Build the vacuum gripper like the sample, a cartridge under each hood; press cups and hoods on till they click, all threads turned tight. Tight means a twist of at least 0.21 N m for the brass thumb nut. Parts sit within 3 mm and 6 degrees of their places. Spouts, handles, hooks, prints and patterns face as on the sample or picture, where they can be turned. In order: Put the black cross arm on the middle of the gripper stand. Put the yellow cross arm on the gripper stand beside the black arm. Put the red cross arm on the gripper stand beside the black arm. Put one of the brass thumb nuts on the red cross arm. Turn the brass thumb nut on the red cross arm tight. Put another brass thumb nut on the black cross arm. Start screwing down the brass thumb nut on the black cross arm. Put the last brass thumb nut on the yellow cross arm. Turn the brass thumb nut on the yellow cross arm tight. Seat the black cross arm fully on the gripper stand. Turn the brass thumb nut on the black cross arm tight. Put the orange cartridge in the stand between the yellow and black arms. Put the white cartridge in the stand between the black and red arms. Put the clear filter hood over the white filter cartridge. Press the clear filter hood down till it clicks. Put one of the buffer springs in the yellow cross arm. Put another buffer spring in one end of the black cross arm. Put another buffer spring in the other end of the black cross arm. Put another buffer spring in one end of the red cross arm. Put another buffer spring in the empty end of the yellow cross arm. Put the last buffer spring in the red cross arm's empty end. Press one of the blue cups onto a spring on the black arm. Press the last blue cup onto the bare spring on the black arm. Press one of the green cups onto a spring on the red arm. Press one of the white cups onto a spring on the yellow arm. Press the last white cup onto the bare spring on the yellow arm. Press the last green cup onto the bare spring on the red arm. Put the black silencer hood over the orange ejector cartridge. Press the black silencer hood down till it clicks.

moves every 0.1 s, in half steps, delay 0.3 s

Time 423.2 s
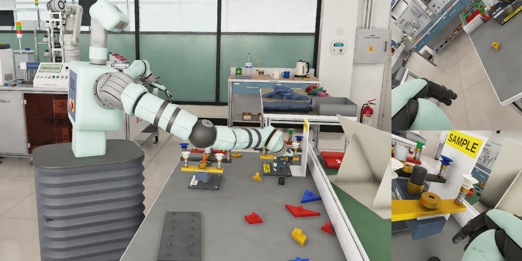C514 R588635637495592538591489540025t513511605i513561605m505537562e508585572 L458593770500600500403500478081t513510603i518411604m503410605e372586761

Rt500499500
Ri500502500
hold
hold
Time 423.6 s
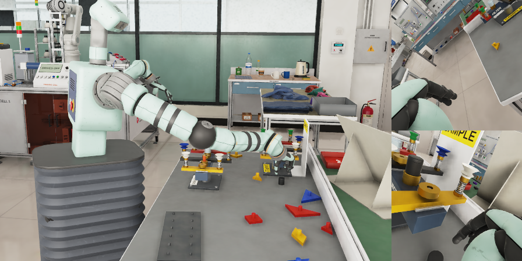C514 R589637637495592539593490536025t513513605i513565605m505537562e508586573 L458593770500600500403500478081t513510603i518411604m503410605e372586761

hold
R496496500
hold
R498496500
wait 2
R500508502t500501500i500499500
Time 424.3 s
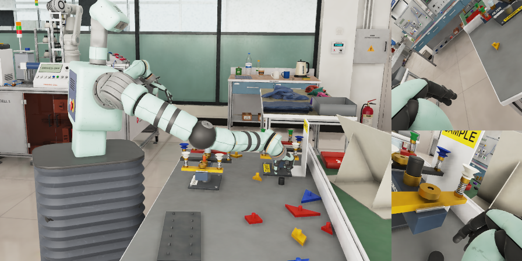C514 R589637637495592539593490536026t513513605i513565605m505537562e508586573 L458593770500600500403500478081t513510603i518411604m503410605e372586761

R502520508
R502528508500502500500
R498530508
R496526508
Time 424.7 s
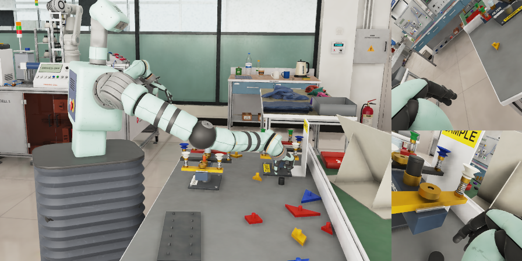C514 R589639638495592539593490536026t513513604i513565605m505537562e508587576 L458593769500600500403500478081t513510603i518411604m503410605e372586761

R496518506
R496508502
hold
hold
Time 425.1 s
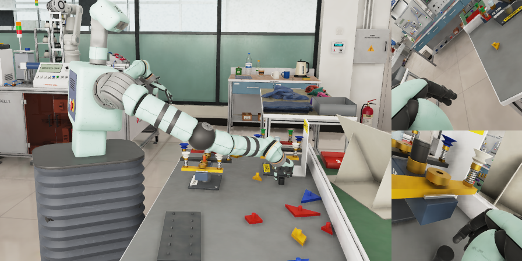C514 R589646640495592539593490536025t513514605i513565605m505537562e508589581 L458593770500600500403500478081t513510603i518411604m503410605e372586761

Rt500503500i500498500
Rt500505500i500495500
hold
R500496500t500505500i500496500
Rt500504500i500496500
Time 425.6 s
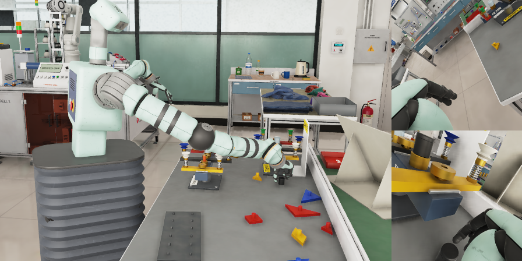C514 R589646640495592539593490536022t513515605i513563605m505537562e507589581 L458593770500600500403500478081t513510603i518411604m503410605e372586761

Rt500504500i500496500
Rt500504500i500496500
Rt500505500i500496500
Rt500505500i500496500
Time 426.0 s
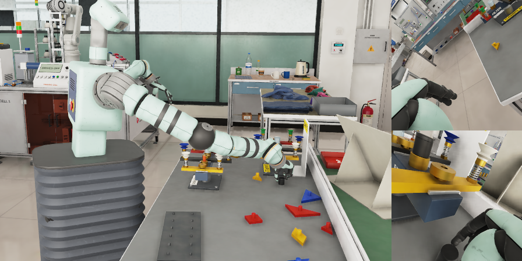C514 R589646641495592539593490536015t513520605i513558605m505537562e508589582 L458593770500600500403500478081t513510603i518411604m503410605e372586761

Rt500502499i500498499
Rt500506498i501493498m500500499
Rt501511496i502488496m500500497
Rt501513496i502487496
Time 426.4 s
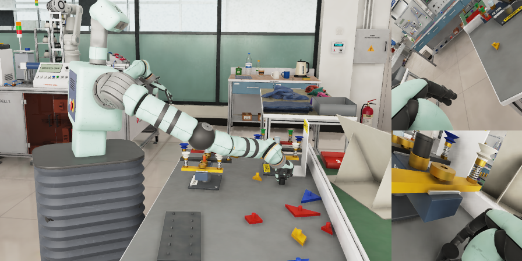C514 R589646641495592539593490536011t513523605i513556606m505537562e508589582 L458593770500600500403500478081t513510603i518411604m503410605e372586761

Rm500500497
R496496498m500500497
hold
Rm500500497
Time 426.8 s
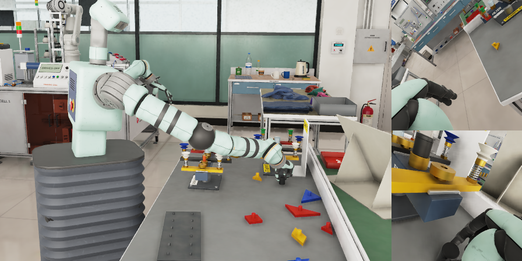C514 R589646641495592539593490536009t513524604i514555605m505537560e508589582 L458593770500600500403500478081t513510603i518411604m503410605e372586761

hold
hold
Rm500500498
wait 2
R498494496m500501498
R498478490
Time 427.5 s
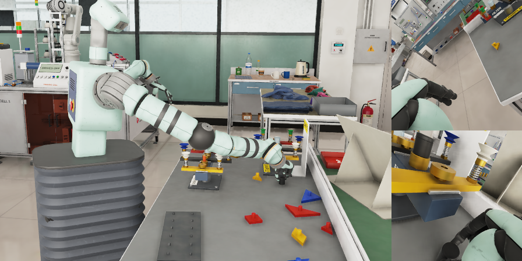C514 R589646641495592539593490536009t513524604i514555605m505537555e508589582 L458593770500600500403500478081t513510603i518411604m503410605e372586761

R497456484500498500500
R487428484498486498500e508470454
R472408489496474498500
R450406490496468498500
R432414488498466498500
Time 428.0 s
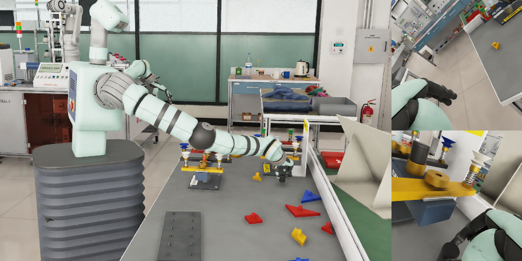C514 R589640639495592538592490537010t513524604i514555605m505538553e508586574 L458593770500600500403500478081t513510603i518411604m503410605e372586761

R419424485498466500500
R411434485498466500500
R405442485500466502500
R401450485500464502500
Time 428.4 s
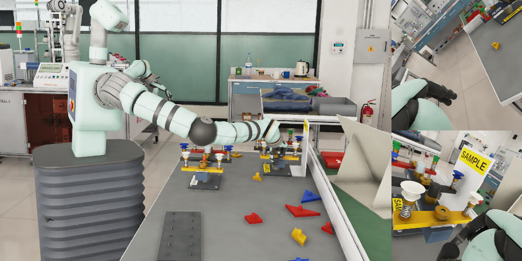C514 R579623637489593534583489555010t513524604i514555605m505538553e508580563 L458593770500600500403500478081t513510603i518411604m503410605e372586761

R399458485500464502500
R397462485500466502500
R395466486502466504500
R394472488502464504500
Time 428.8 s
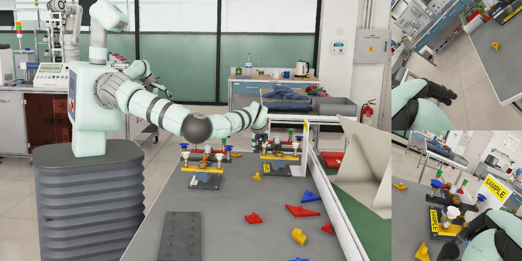C514 R556610633481594528564490576010t513524604i514555605m505538553e502573546 L458593769500600500403500478081t513510603i518411604m503410605e372586761

R394480490502464504500
R394490490502466504500
R400508493504468506500
R412526499504468506500t502512497
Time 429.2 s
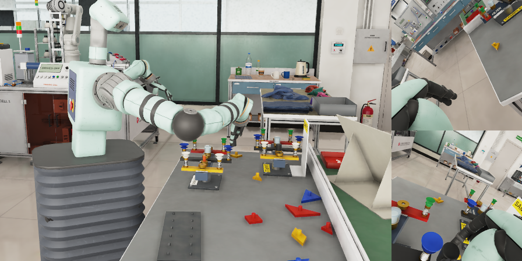C514 R533604630474594523542490590010t513524604i514555605m505538553e496569537 L458593769500600500403500478081t513510603i518411604m503410605e372586761

R444534500504476504500
R478532501502484504500
R494520500
hold
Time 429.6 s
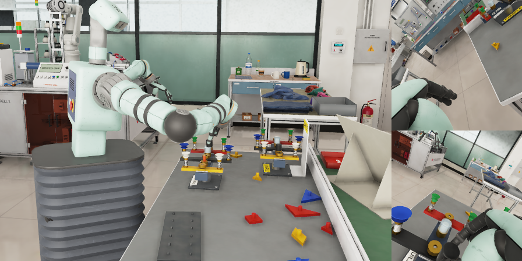C514 R513607629467592518521489597010t513524604i514555605m505538553e492572533 L458593769500600500403500478081t513510603i518411604m503410605e372586761

hold
hold
R500498498
R504502498502500500500
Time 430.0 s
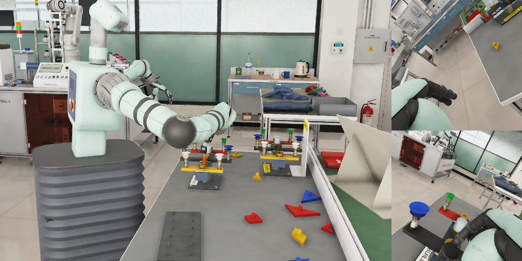C514 R512611629464592517516488598010t513524604i514555605m505538553e492574534 L458593769500600500403500478081t513510603i518411604m503410605e372586761

R504506498
R502506498
R500506498
R498508498
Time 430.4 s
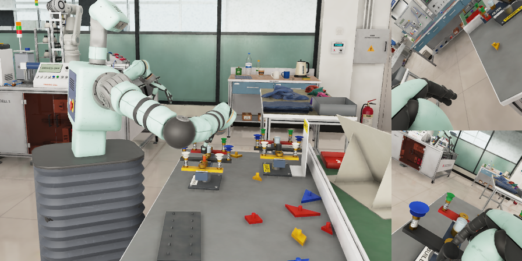C514 R512612629464592517516488598010t513524604i514555605m505538553e492575534 L458593769500600500403500478081t513510603i518411604m503410605e372586761

R498508498
R498508498
R498508500
R498508500
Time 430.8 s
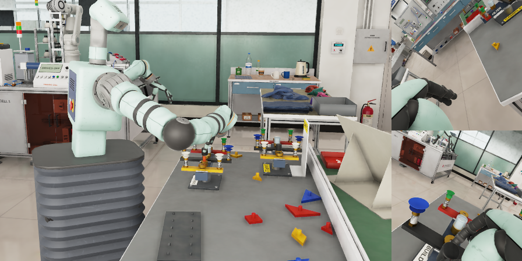C514 R513614629464592518516488598010t513524604i514555605m505538553e491576535 L458593769500600500403500478081t513510603i518411604m503410605e372586761

R498512498
R498514498
R500496498
hold
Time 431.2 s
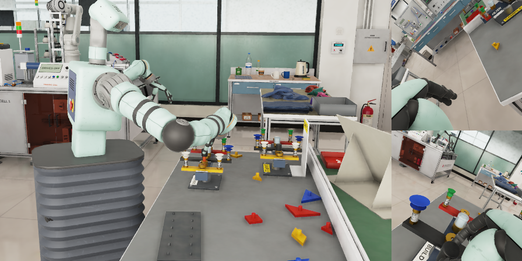C514 R513615629464592518516487598009t515525604i514555605m505538553e491577535 L458593769500600500403500478081t513510603i518411604m503410605e372586761

R498496498
hold
hold
hold
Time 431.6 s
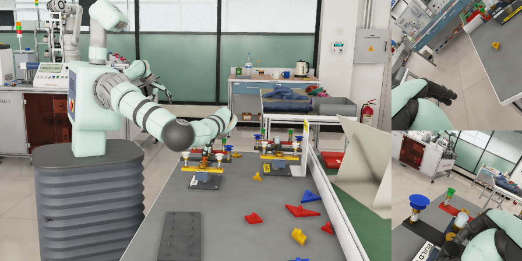C514 R513616629464592518516488598010t515524604i513555605m505538553e491577535 L458593770500600500403500478081t513510603i518411604m503410605e372586761

R498500498
R498502498
R498506498
R498510498
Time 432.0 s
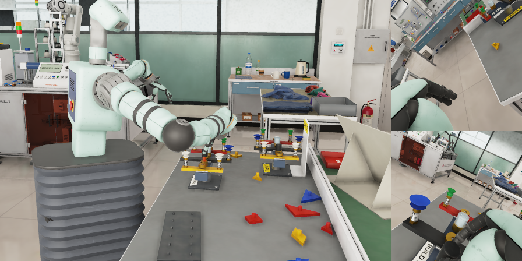C514 R513615629464592518516488598010t514524604i513555605m505538553e491577535 L458593769500600500403500478081t513510603i518411604m503410605e372586761

R500510498
R500508500
R498508500
R498508500
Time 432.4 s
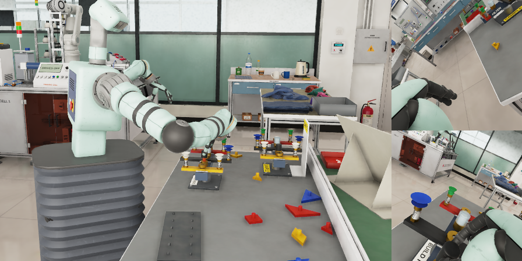C514 R513617629464592518516488598010t514524604i513555605m505538553e491578535 L458593769500600500403500478081t513510603i518411604m503410605e372586761

R498506498t499512497
R498502498
hold
hold
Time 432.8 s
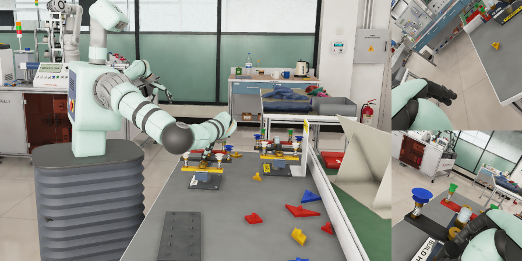C514 R513620629464592518517488598010t514524604i514555605m505538553e490579535 L458593769500600500403500478081t513510603i518411604m503410605e372586761

Rt500508498i501492498
Rt500502500i500498500
Rt500499500i500501500
Rt500499500i500502500
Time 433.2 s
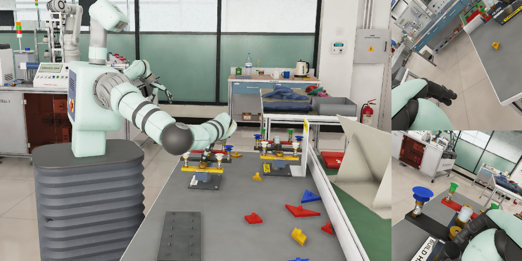C514 R512620629464592518517488598010t513524604i514554605m505538553e490580535 L458593769500600500403500478081t513510603i518411604m503410605e372586761

Rt500498500i500502500
Rt500498500i500503500
Rt500496500i500504500
Rt500495500i500503500m500499502
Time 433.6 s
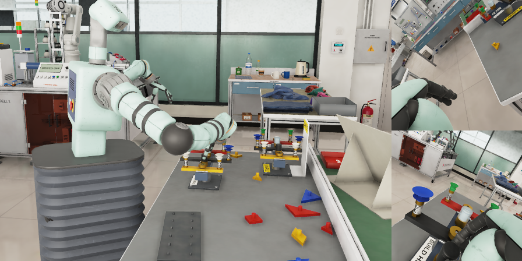C514 R513620629464592518516488598013t513522605i514556605m505538553e490580535 L458593769500600500403500478081t513510603i518411604m503410605e372586761

Rt500496500m500499505
Ri500502501m500498506
Rm500499506
Ri499501500m500500505
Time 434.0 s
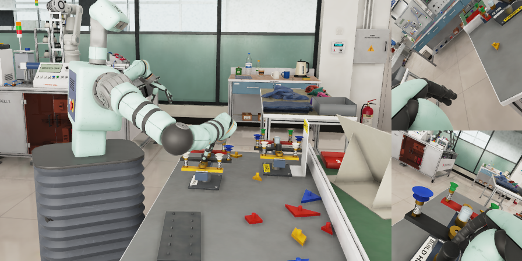C514 R513620629464592518516488598018t513518605i513560605m505538554e490580535 L458593769500600500403500478081t513510603i518411604m503410605e372586761

R498496500
R498494500498500494500
R498490500496500488500m500500501
R496486500491500482500
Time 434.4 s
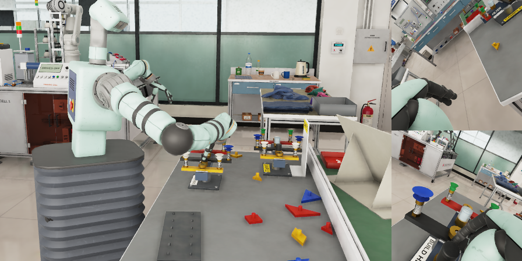C514 R513620629464592518517488598020t513516605i513562606m505536561e491580535 L458593769500600500403500478081t513510603i518411604m503410605e372586761

R494482500489500476500
R494480500487500472500
R494480500487500472500
R496480500487500474500
